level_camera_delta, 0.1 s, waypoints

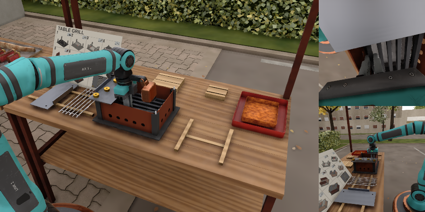R -133 697 956, 6 100 -3, 40 1 92, 11. Base. Camera 796, 0 59 81, 100 0 0

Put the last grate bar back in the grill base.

R501521499503500506489 B500500500
